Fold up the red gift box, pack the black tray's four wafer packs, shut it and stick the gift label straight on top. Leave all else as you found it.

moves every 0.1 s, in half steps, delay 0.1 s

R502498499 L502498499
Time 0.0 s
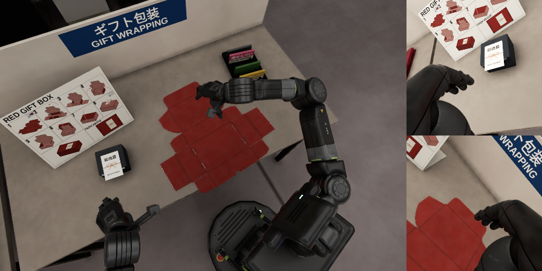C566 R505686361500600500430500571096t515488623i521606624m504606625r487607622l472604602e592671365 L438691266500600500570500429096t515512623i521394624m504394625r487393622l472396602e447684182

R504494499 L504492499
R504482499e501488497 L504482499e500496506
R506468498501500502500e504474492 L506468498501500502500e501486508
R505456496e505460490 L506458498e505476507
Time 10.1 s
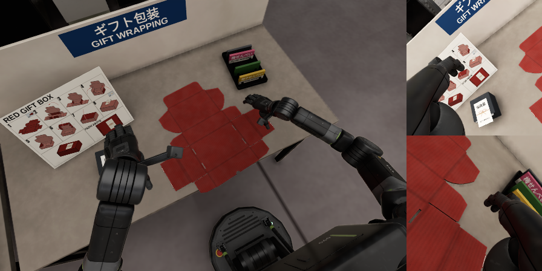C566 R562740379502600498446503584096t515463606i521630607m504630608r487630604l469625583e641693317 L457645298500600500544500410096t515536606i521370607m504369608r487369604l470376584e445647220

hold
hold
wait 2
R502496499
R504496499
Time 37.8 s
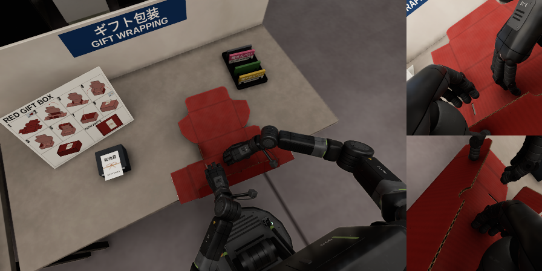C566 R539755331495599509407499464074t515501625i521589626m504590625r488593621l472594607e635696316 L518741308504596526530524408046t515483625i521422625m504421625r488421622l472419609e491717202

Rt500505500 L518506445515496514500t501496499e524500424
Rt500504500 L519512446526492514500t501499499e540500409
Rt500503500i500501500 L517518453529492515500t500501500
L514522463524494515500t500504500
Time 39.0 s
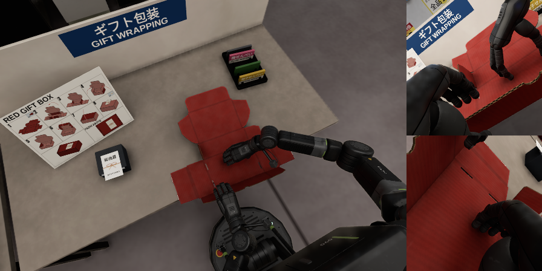C566 R539755330495599509407499464075t515500624i521589625m504592625r488593621l472594607e635696316 L524745291487587548529550418048t515484625i521422625m504421625r488421622l472419609e503716177

L480498503495502498500
L465496502489504493500
L456496501486504490500t500504500i500497500m500496500r500496500l500496500
L449496501486504490500i500497500
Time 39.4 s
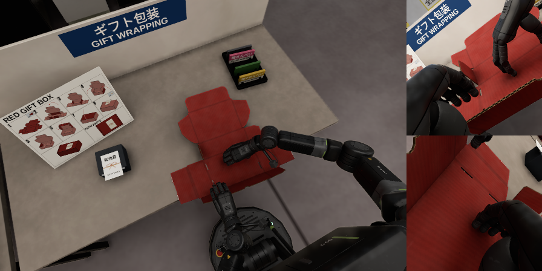C566 R539755330495599509407499464075t515500624i521589625m504592625r488593621l472594607e635696316 L519744290491590543529544415056t515489625i521418625m504418625r487417622l472415609e496714178

L449496501486504490500t500506500i500494500m500494500r500494500l500494500
L448496502486504490500
L449496506486504490500l501498500
L447496517487502492500
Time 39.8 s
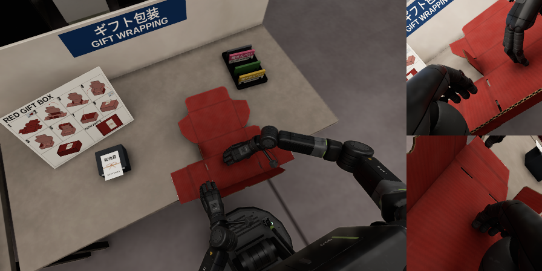C566 R539755330495599509407499464075t515500624i521589625m504592625r488593621l472594607e635696316 L510744290498594535530534411067t515494625i521412626m504412625r487412622l472409609e486709179

L449498542492502494500e453482542
L465500562e473498556
L495500570
L526496567
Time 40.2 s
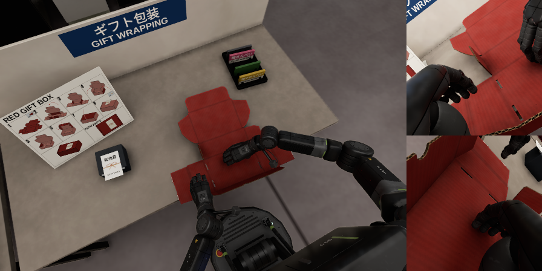C566 R539755330495599509407499464076t515500624i521589625m504592625r488593621l472594607e635696316 L502743298502595530529529409070t515497624i521412625m504412625r487411622l473409609e476706188

L552496556
L565498540t503498500
L569504520t504499500
L564506507t504499500
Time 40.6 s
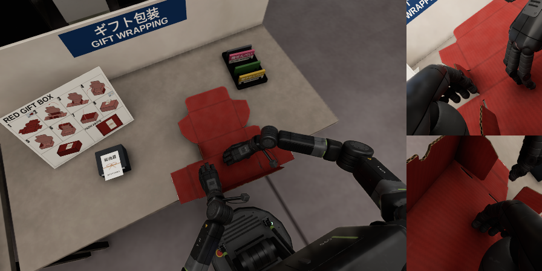C566 R539755330495599509407499464076t515500624i521589625m504592625r488593621l472594607e635696316 L512743308502595530529529409068t512495624i521412625m504412625r487411622l473409609e483713200

L552508496t504499500e534516505
L530506496t504500500
L498502501t503501500
L467498508t502502500
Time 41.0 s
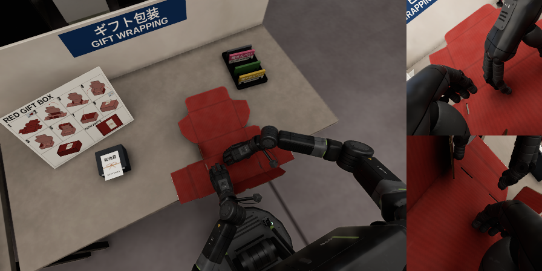C566 R539755330495599509407499464075t515500624i521590625m504592625r488593621l472594607e635696316 L521744308502595531529529409066t517493624i521412625m504412625r487411622l473409609e490716202

L439494509
L426494501t500502500
L423494492t499502500
L425498480500498500500t498504500i500497500m500497500r500497500l500497499
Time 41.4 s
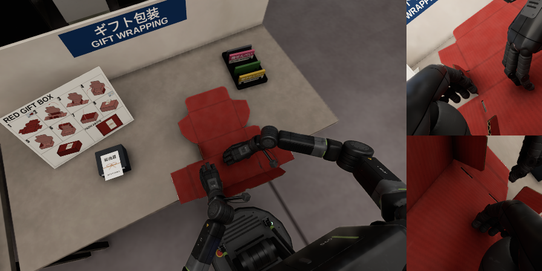C566 R539755331495599509407499464075t515500624i521589625m504592625r488593621l472594607e635696316 L509743308502595531529529409068t517495624i521412625m504412625r487411622l473409609e484713200

L435506468501496502500t498509500i500491500m500491500r500491500l500493497
L452516454504492505500t499513500i500490501m500486500r501489500l500491496
L474534433510482509500t499515498i500485498m500484499r501487499l499488494
L492550414514476514500t500516494i500484494m500483495r500483496l499486491e565510396
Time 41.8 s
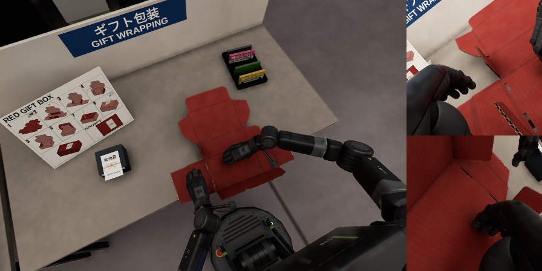C566 R539755330495599509407499464076t515500624i521589625m504592625r488593621l472594607e635696316 L497744299498594533533532411092t515507624i521401626m504400626r488401622l473402605e477707190

L500558400514472516500t500515492i500485492m500484492r500485494l499485489
L503556401514472516500t499511494i500489494r500489495
L501556408514472516500t499506496i501491494r500493496e614500408
L501548421512476515500t500502498i500497497l500497497e597494431
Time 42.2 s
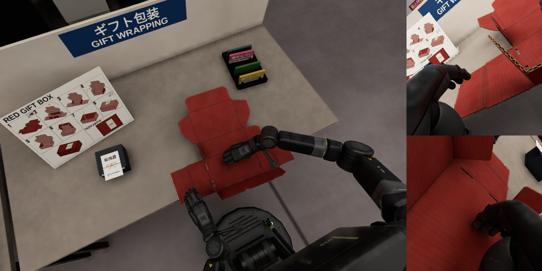C566 R539755330495599509407499464075t515500624i520589625m504592625r488593621l472594607e635696316 L496757276478588541546547425096t514524616i521382618m504381618r488382615l472388596e501708163

L501534442508482512500l500497497e567492457
L499522467505490507500e538494476
L498510488501496504500e516496490
hold
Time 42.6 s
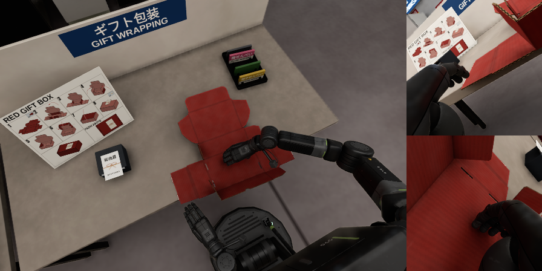C566 R539755330495599509407499464075t515500624i521589625m504592625r488593621l472594607e635696316 L496762267469585543550553431096t515525615i521382616m504381617r487381614l473388596e510707157

L499500503500498500500
hold
L499500503
hold
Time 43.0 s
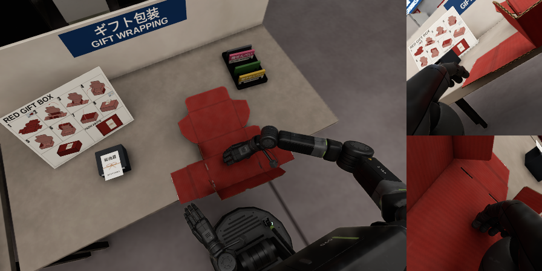C566 R539755330495599509407499464075t515500624i521589625m504592625r488593621l472594607e635696316 L496762267469585543550553432096t515525615i521382616m504381617r487380614l473387596e511707157

hold
L496500506
Ll499497497
hold
hold
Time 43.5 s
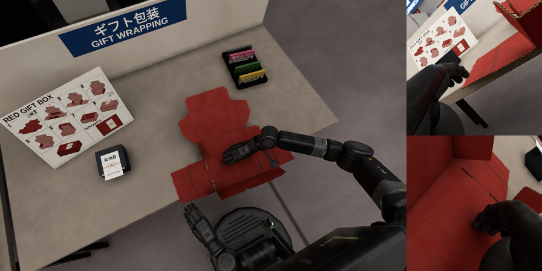C566 R539755330495599509407499464075t515500624i521589625m504592625r488593621l472594607e635696316 L496762267469585543550553432096t515525615i521382616m504381617r487380614l473387596e510707157

L500518500t500503498i500497498m500498498r500498498l499495495
L501536497
L502560495t500502499m500498499l499497497
L501576497t501504498i500497498m500497498r500497498l499496497
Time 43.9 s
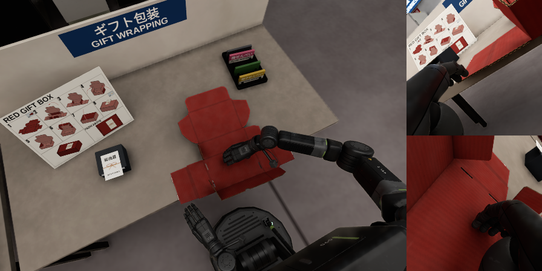C566 R539755330495599509407499464075t515500624i521589625m504592625r488593621l472594607e635696316 L496767267468585543550553432096t514526615i521379615m504379616r487379612l472385594e511708158

L496572512i500497498m500497498r500497497
L489552527t500503498r500497498
L483524542l499496496
L480500545497500499500l499496496
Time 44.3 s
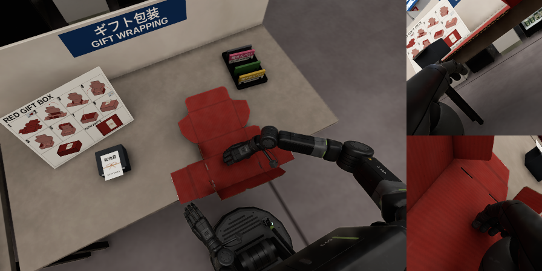C566 R539755330495599509407499464075t515500624i521589625m504592625r488593621l472594607e635696316 L495780270468585543550553432096t515531612i521376613m504376614r487375610l472383592e513713165

L480468528494500496500e486500503
L483440506491502493500t500498501i500504502m500503502r500503502l500502502
L483428493490512491500t500496503i500504503m500504503r500505503
L485426493492522490500i500505504m500504504r500506504l501505505
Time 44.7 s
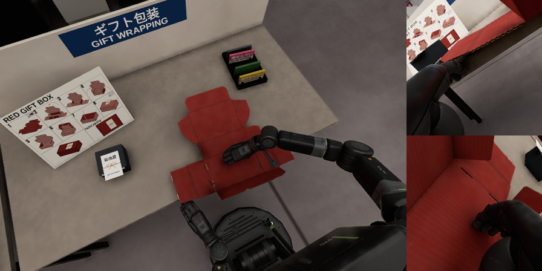C566 R539755330495599509407499464075t515500624i521589625m504592625r488593621l472594607e635696316 L492772274472587540551548429096t515530612i521379614m504378615r487377611l471382591e510713166

L483426495493532487500t500497502i500504503m500503503r500504503
L486428497493540487500t500498501e361416486
L485428505491548486500t500498501r500501501e340394510
L486430514489552487500i500501501m500501501r500503502l500502502e340380534
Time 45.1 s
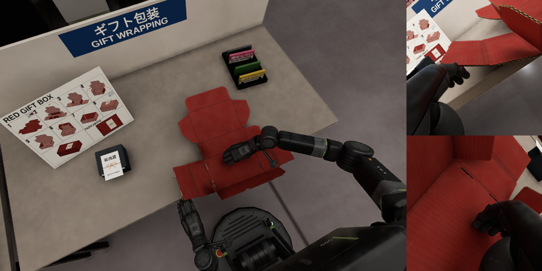C566 R539755330495599509407499464075t515500624i521589625m504592625r488593621l472594607e635696316 L490757272490591540535541416096t515525615i521383617m504383619r487382614l472385595e488700160

L492434526492548488500t500489504i500507503m500505501
L499440534495540491500t501478507i500514505m500509502
L512446545500528494500t501475507i500514504m500508502
L522454549502520495500t501485504i500507502m500504501
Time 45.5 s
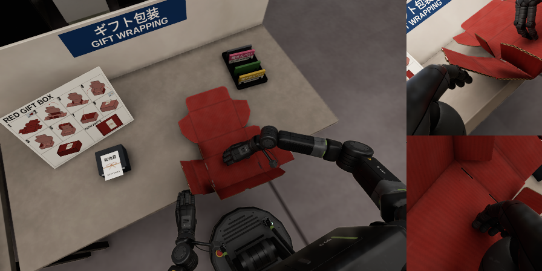C566 R538755331495599509407499464076t515500624i520589625m504592625r488593621l472594607e635696316 L490744277508593536508535407096t515509621i521395622m504390621r487384616l472387596e461679169

L533462552505512496500t500517495i501489497m500496500r500502502l500502501
L539468550508508497500t499521494i501482494m500492498r500500501l499500500
L539476543506504500500i501484494r500499500l500499499
L526482531504502501500i501490495m500497499r500499499
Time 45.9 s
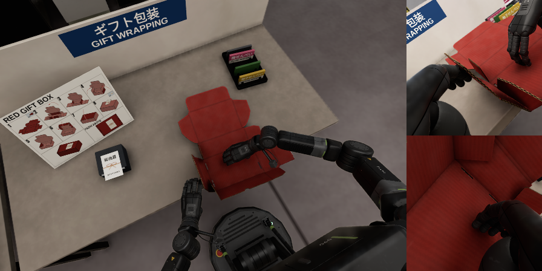C566 R539755331495599509407499464076t515500624i520589625m504592625r488593621l472594607e635696316 L497736287513591539501539408096t515518619i521386619m504386621r488385617l472388597e457679178

L503496514500502500500
L476510498494502500500t500501500i501497499
L455522486487502500500i501500500
L443528482485502499500i501502501
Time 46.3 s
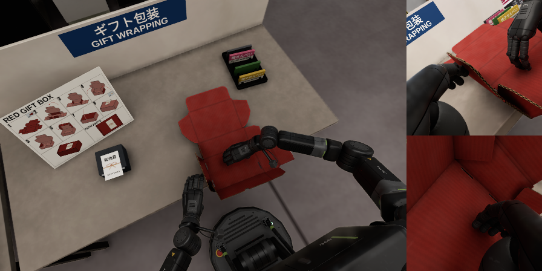C566 R539755331495599509407499464076t515500624i520589625m504592625r488593621l472594607e635696316 L496736288514592537500537407096t515521618i521379616m504385620r487384617l472387596e457680181

L440534481483502500500i500503502
L443540482484502502500i500503502
L450546484482502502500i500504502
L455552486481502500500t500498501i500505502m500502501r500502501l500502502
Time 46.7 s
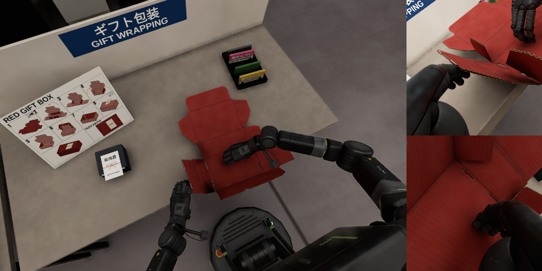C566 R539755331495599509407499464076t515500624i520589625m504592625r488593621l472594607e635696316 L484744283514596526498527404096t515521618i521383618m504385620r487384617l472387596e453671182

L460552489483502500500t500497501i500506502m500501500
L463548492484502502500t500491503i500508503m500502500r500506504l500506504
L468530494484502504500t500481505i499511504m500505501
L469508496484502504500t500502500i500498500m500500501r500502501l500505504
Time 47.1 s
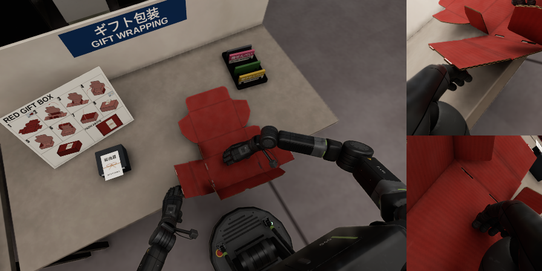C566 R539755331495599509407499464076t515500624i520589625m504592625r488593621l472594607e635696316 L476755280513598514497514401096t515515620i521391621m504387620r488388619l472392600e450668187

L457486494480502505500t501503501i500500502m500505504r500505502l500507504
L449468493476502504500t500500502i500505503m500509504r500510501l500508505
L455466493478502504500t500491503i500513503m500511503r500512501
L466472495482502502500t500489502i500513502m500510501r500511500l500504502
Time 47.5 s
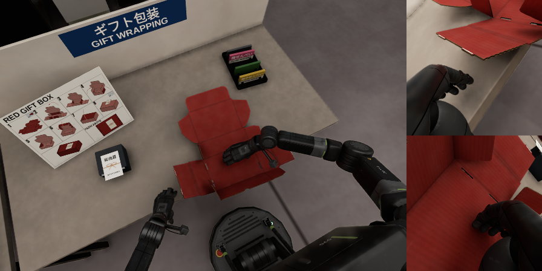C566 R539755331495599509407499464076t515500624i520589625m504592625r488593621l472594607e635696316 L467751277510599499495500400096t515512623i521396625m504395625r488398621l472400605e447661191

L483486500t500492501i500511500m500511500r500512500l500506503
Lt500495500i500510500m500512500r500512500l500509503
Lt500492500i500509500m500512500r500506500
Lt500489500i500503500m500505500r500504500l501506501
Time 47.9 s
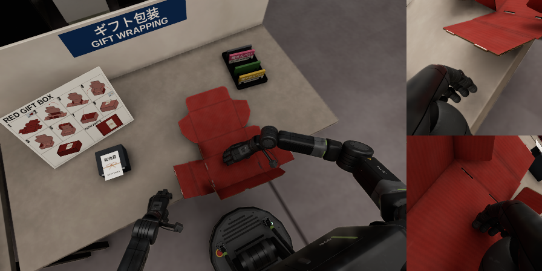C566 R539755331495599509407499464076t515500624i520589625m504592625r488593621l472594607e635696316 L464748276510599494494494400075t515501625i521412626m504410625r488413621l472409608e446657191

Lt500498500
Lt501484500i500509500m500505500
L501500504t500499500i500501500m500502500
L503500503t500495500i500502500m500502500
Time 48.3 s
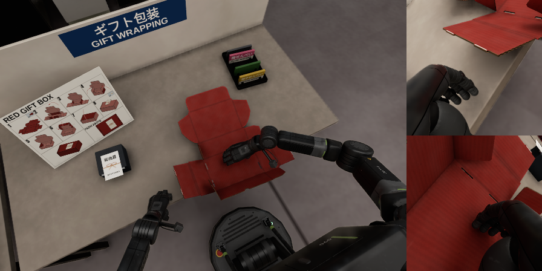C566 R539755331495599509407499464076t515500624i520589625m504592625r488593621l472594607e635696316 L464748276510599494494494400055t516487625i521419626m504416625r488415621l473413609e446657191

Lt499504499i500497499m500499500
hold
Lt500502500i500498500
hold
L499492503
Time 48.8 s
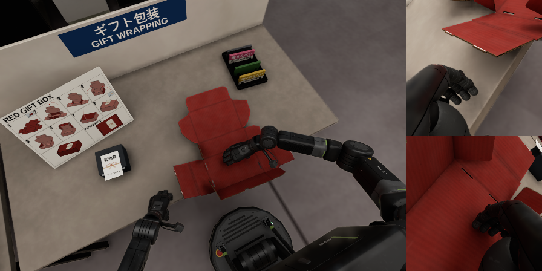C566 R539755331495599509407499464076t515500624i520589625m504592625r488593621l472594607e635696316 L464748276510599494494494400061t515491624i521415625m504415625r488415621l473413609e446657191

L499476503
L500452506
L503426508498502501500
L518412521498512505500
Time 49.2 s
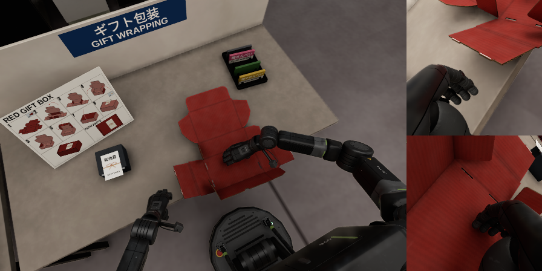C566 R539755331495599509407499464076t515500624i520589625m504592625r488593621l472594607e635696316 L464741277510599494494494400061t515491625i521415626m504415625r488415621l473413609e446655189

L541410543494526508500
L566428559493538511500
L582450568496546508500
L595472568499550504500
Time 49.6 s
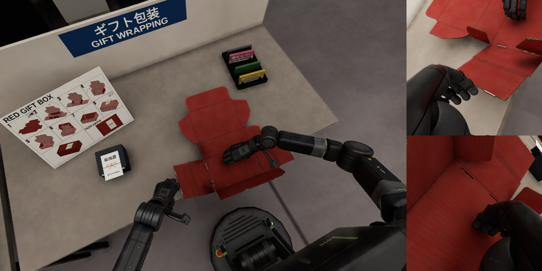C566 R539755331495599509407499464076t515500624i520589625m504592625r488593621l472594607e635696316 L476723287501599490470490405061t515491625i521415626m504415625r488415621l473413609e445654198

L600490566503550501500
R509524501 L601498564504550499500e510522598
R509510501 L602502565506550498500e516518603
R514498503 L602502565506550498500
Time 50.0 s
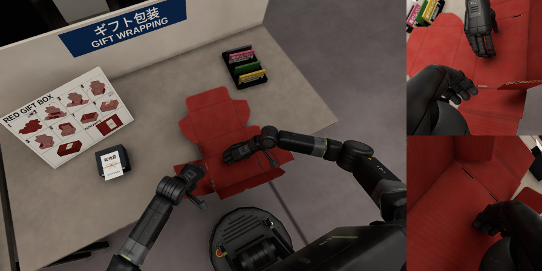C566 R539755331496599509407500464075t515501624i520591625m504592625r488593621l472594607e635696316 L495722298497600492441492420061t515491625i521415626m504415625r488415621l473413609e446658214

R526490508m500499500r500499500l500499500 L603502561506550498500
R541486515t500501500i501498501m500498500r500498500 L599506556506546498500
R555488518r500498500l500499500e543480506 L590520551506542498500
R564494519 L571542538503534497500
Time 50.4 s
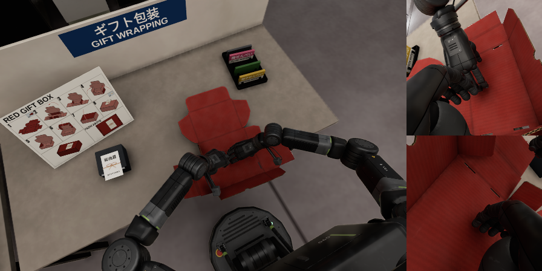C566 R547754334498599510407502464073t515503624i521591626m504591625r488592621l472593608e642693317 L518725313497600497414496449061t515491625i521415626m504415625r488415621l473413609e455664241

R563498522i500499500 L540564524504520499500
R551498518 L519580512502510499500e528540520
R534494511 L508586506502508499500e526540514
R519490506 L504584505502506499500e527542510
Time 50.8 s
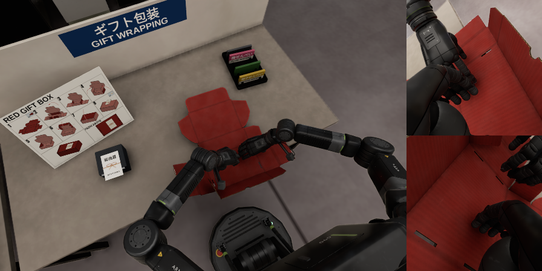C566 R557753338498599510407502464072t515503624i521590626m504590625r488591621l472592608e649691317 L524738317497600498409497458061t515491625i521415626m504415625r488415621l473413609e461671246

R511488502 L504580505502504499500e528542507
R504490501 L505558502
R502494499 L502528499500502500500
hold
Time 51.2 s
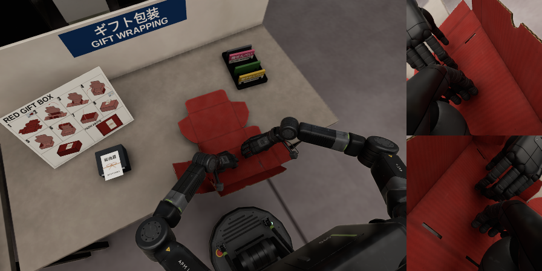C566 R559752338498599510407502464072t515503624i521590626m504590625r488591621l472592608e652689317 L525753318498600499408497461061t515491625i521415626m504415625r488415621l473413609e466679248

hold
hold
hold
hold
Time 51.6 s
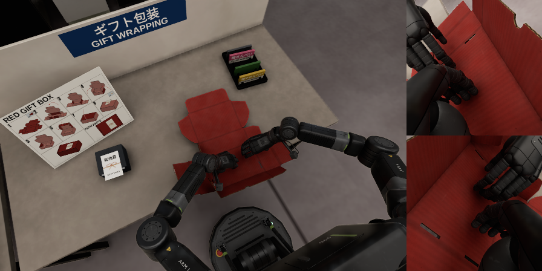C566 R559752338498599510407502464072t515503624i521590626m504590625r488591621l472592608e652689317 L525753318498600499408497461061t515491625i521415626m504415625r488415621l473413609e467679248

R499498496 L501496496
L500496494
R501498496
hold
hold
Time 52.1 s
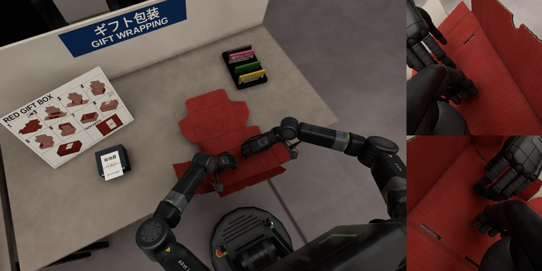C566 R559752338498599510407502464072t515503624i521590626m504590625r488591621l472592608e652689317 L525753318498600499408497461061t515491625i521415626m504415625r488415621l473413609e466679248

L499500498
R502490499 L499510498
R505480502 L502522499
R511462507 L502524499
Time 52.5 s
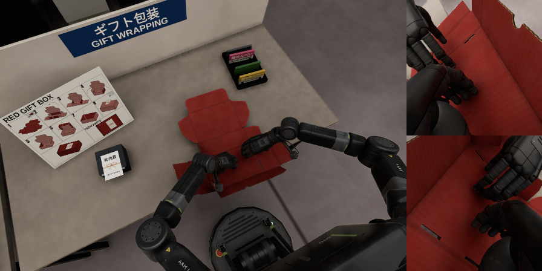C566 R559751338498599510407502464072t515503624i521590626m504590625r488591621l472592608e652689317 L525753318498600499408497461061t515491625i521415626m504415625r488415621l473413609e467679248

R514448510497502499500t500503500i500498500m500497500r500497500l500498501 L501520497
R514446516491510499500t500505501i500499500m500499500 L499520496
R513456525485520499500t500513500i500495500m500497500
R511474532477534500500t500502500i500499500m500499500 L496520495i500497500
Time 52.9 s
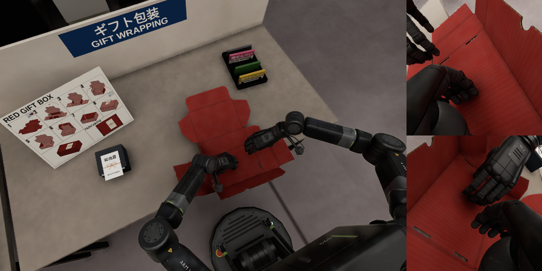C566 R562742340499600508406502467068t515506624i521589626m504589625r488589621l472591608e655685318 L526755318499600500408499461059t515491625i521417625m504417625r488415621l473413609e468681248

R509490537468546501500t500508500i500496500m500496500r500497500l500497501 Lm499497501
R510502541464554500500t500497500i500498500m500497500
R511504543460558500500 Li499496501
R511502543460560500500l500499500
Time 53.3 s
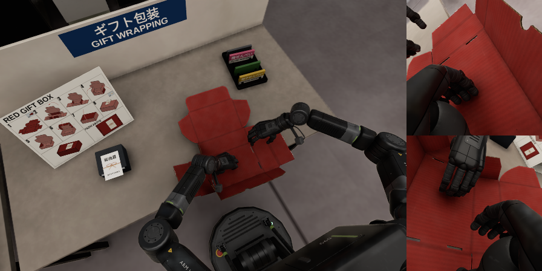C566 R565739347498599487400498498057t515513625i521585626m504585625r488586621l472588609e656684318 L525755318500600500408500461059t515491625i521417625m504417625r488415621l473413609e468681248

R513502542460560500500t500501500i500498500m500497500r500497500l500498500 Lm499496502
R516502543460560500500t500504500m500499500l500497500 L499520496
R515504541457560498500t500514499i500494500m500497500r500497500e504496501 L499520496i500495500
R515504541460560500500t500502500i500499500m500499500 Lm500496501
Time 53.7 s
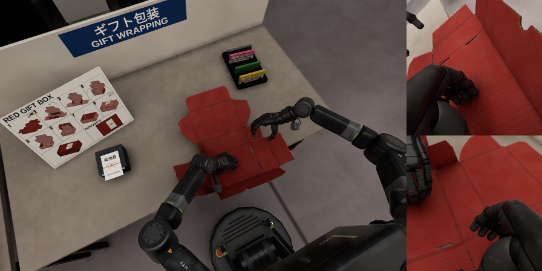C566 R567739355486591460409504541057t515511625i521583626m504583625r488584621l472585610e656685318 L525755318500600500408500461059t515491625i521417626m504416625r488415621l473413609e468682248

R515504541460562500500t500509499i500494499m500495499r500495500l500496500 Lm500495501
R517504541460560500500t500498500i500498500m500498500r500498500l500499500 L499520496498500505500i500494500
R516504539460560500500t500503500i500498500m500499500r500497500l500497500
R516504539457560498500t500496500m500498500
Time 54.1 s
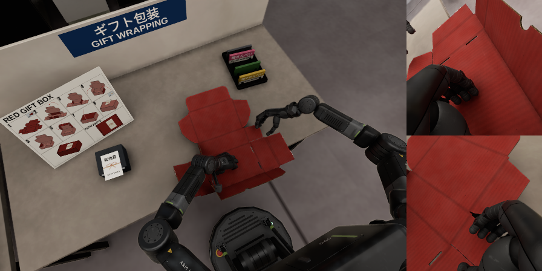C566 R570739364462574444439525575045t515519624i521578625m504580625r488580621l472582610e657685317 L525755318500600500408500461059t515491625i521417625m504416625r488415621l473413609e467682248

R515506537457560498500i500499500 Li499493500m499494501
R508508535460560500500m500498500
R501512533460560500500t500502500i500497500m500498500r500498500l500499500
R491516533460560500500t500503500i500498500m500499500r500497500l500497500e488498508 L499520496t499501499i499493500m499494502
